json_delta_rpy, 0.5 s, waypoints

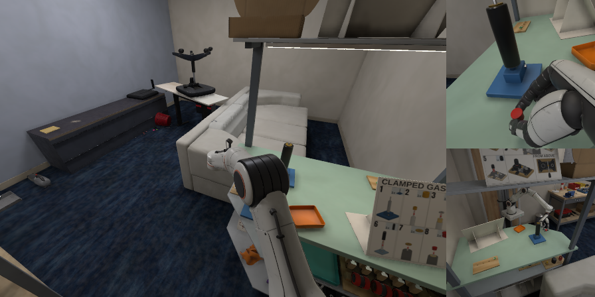R 779 43 51, 67 -24 -70, -34 -94 0, 3, tips 21 53 176, 22 90 178, 10 64 89, -15 61 79, -32 60 72. Base. Camera 31 164 692, 83 6 -56, 7 -100 0

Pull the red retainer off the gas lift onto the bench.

{"arm": {"position": {"x": -0.3, "y": 3.0, "z": -28.5}, "rotation": {"roll": 0.3, "pitch": 0.7, "yaw": -0.4}, "grip": 0.00, "thumb": {"thumb_x": 0.9, "thumb_y": 9.4, "thumb_z": -2.9}, "index": {"index_x": 1.1, "index_y": -8.7, "index_z": -2.1}, "middle": {"middle_x": 0.0, "middle_y": 0.1, "middle_z": 0.0}, "ring": {"ring_x": -0.3, "ring_y": 0.2, "ring_z": -0.4}, "little": {"little_x": 0.7, "little_y": -0.5, "little_z": 0.6}}}
